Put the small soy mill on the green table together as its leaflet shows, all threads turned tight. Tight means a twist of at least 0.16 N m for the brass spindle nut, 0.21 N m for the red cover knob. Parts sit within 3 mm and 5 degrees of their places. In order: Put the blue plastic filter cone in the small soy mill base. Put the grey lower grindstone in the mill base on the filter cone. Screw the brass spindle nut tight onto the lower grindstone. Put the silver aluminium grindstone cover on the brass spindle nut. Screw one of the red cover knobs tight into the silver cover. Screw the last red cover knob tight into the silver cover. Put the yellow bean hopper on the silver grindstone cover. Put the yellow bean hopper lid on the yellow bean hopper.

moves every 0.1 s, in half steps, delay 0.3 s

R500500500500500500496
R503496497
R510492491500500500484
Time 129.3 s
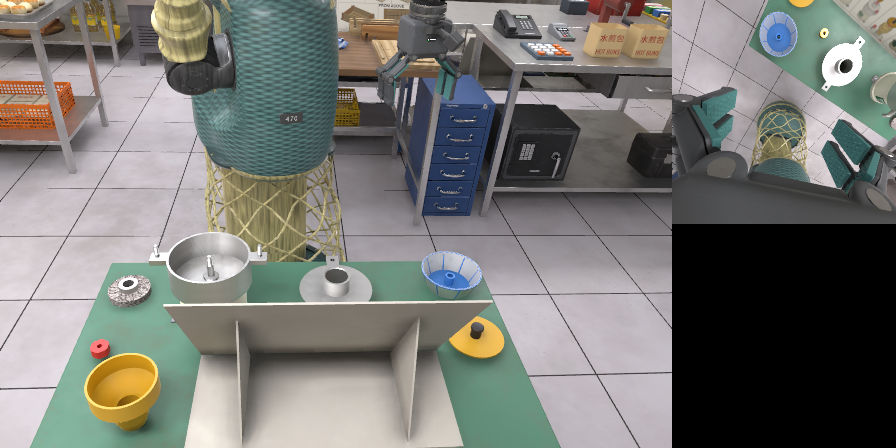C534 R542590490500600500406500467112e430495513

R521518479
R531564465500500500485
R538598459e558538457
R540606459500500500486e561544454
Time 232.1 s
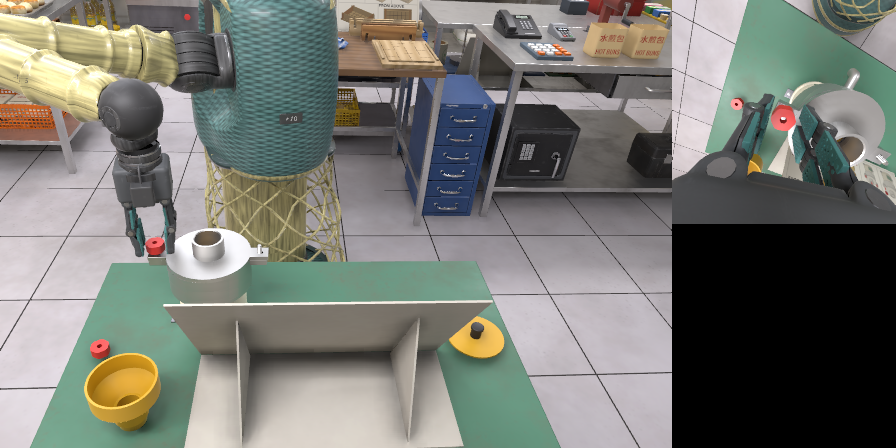C534 R429633430500600500592500538036e326569491

hold
R501500502500502500464
hold
hold
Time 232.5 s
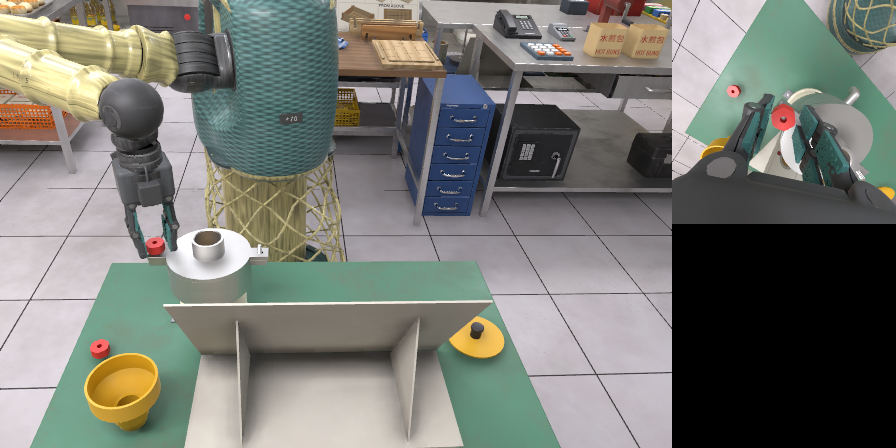C534 R430633430500600500589500547036e326569491

hold
R503500501500510500500
R503500501500548500500e500500500
R503500501500586500500
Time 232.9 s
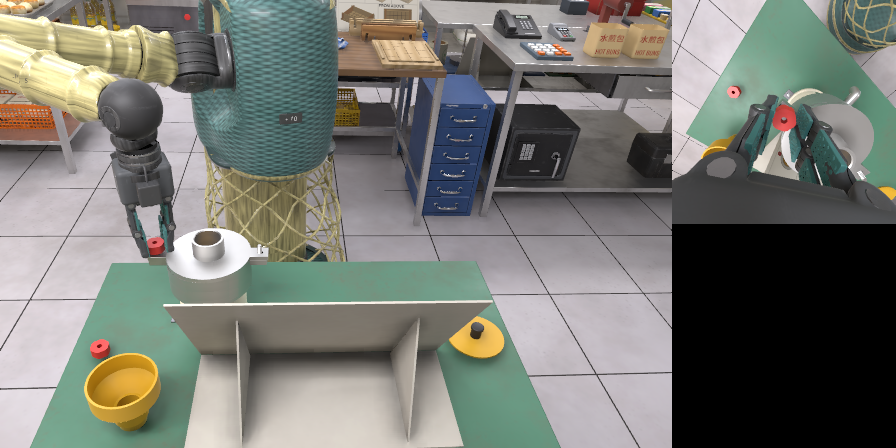C534 R429633430500600500589500546027e326569491

R503500501500602500500
R503500501498604501500e501492502
R503500501498606501500
R503500501500606500500
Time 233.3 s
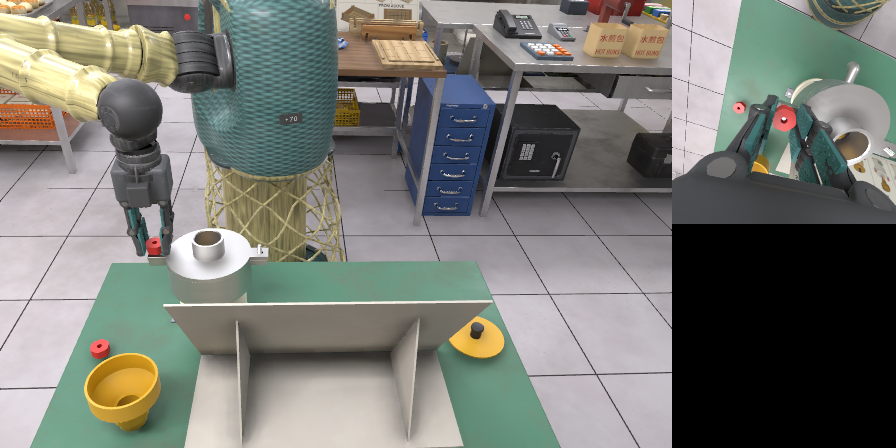C534 R429633430500600500600500495027e327567491

R503500501500606500500
R503500501500604500500e503488503
R503500501498604501500
R503500501498606501500e505486503
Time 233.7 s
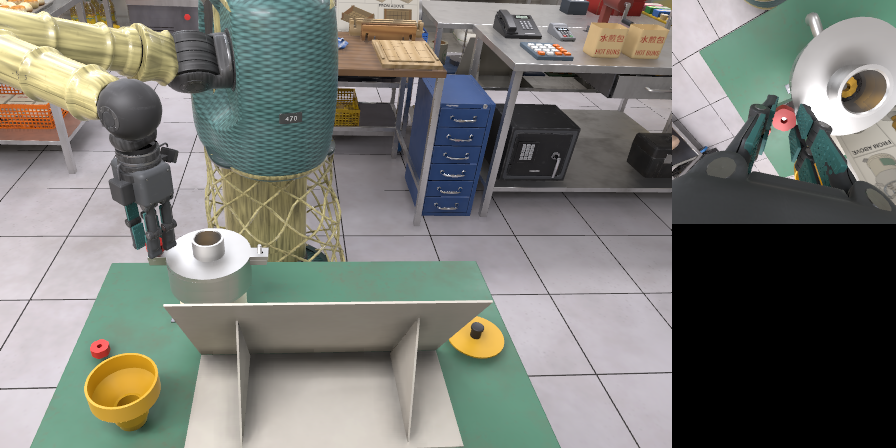C534 R429633430500600500567500425027e327564492

R503500501500606500500
R503500501500606500500e505486503
R504500501498606501500
R504500501498604501500e507484502
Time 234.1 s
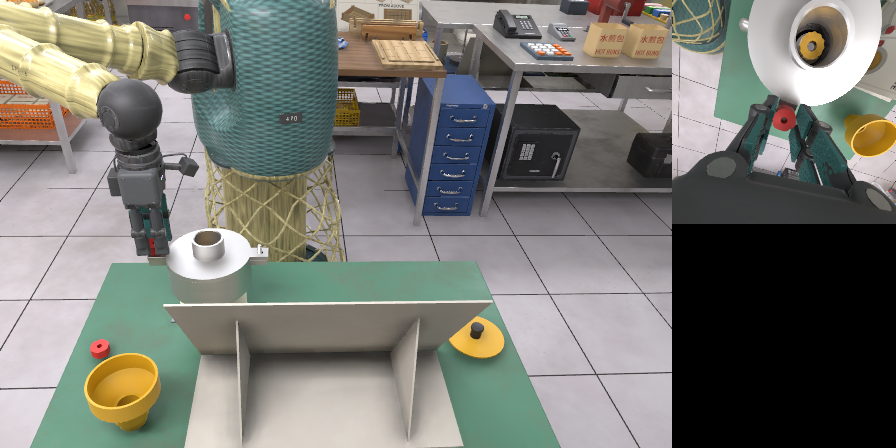C534 R429633430500600500494500400027e328561493

R504500501498604501500
R503500501500604500500
R503500501498604501500e508480504
R503500501498604501500
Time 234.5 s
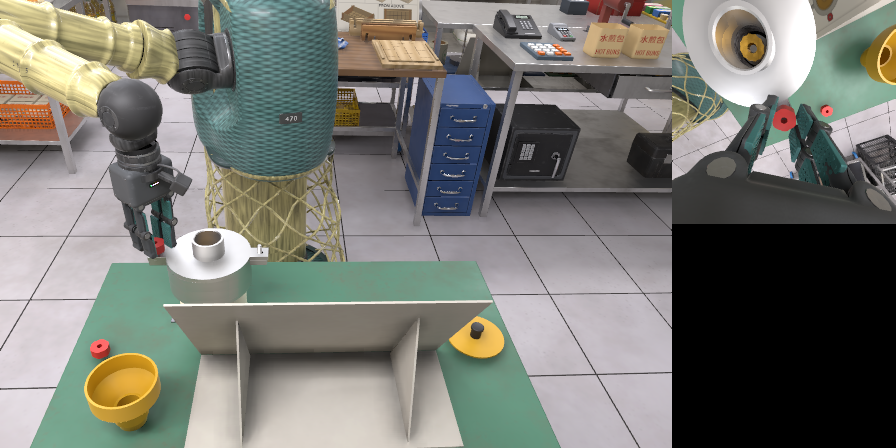C534 R429633430500600500425500434027e329558493

R503500501500604500500e510478505
R503500501500604500500e510478505
R503500501500606500500
R503500501501606502500e516472504
